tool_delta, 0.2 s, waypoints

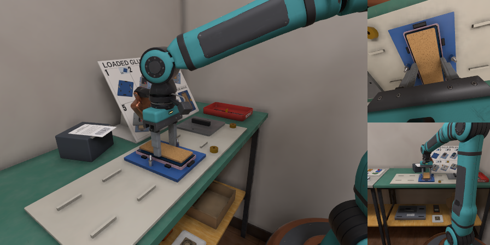R -55 274 523, 0 100 0, -56 0 -83, 57. Camera 321, 0 36 93, 100 1 0

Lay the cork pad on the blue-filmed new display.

R500500505500500500497
